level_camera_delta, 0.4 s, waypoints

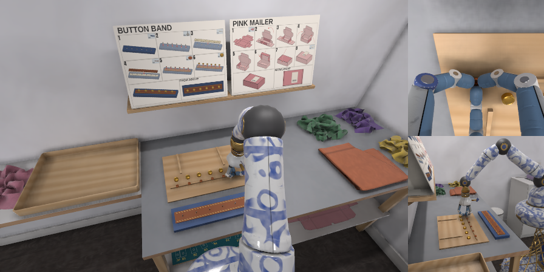R 146 750 578, 0 100 0, -96 0 27, 7, tips 0 -11 133, 10 6 134, -10 6 133. Base. Head -15 41. Camera 768, 0 66 75, 100 0 0

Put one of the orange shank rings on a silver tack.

R500497500500500500493t500503497i495497496m505497496 B500500500
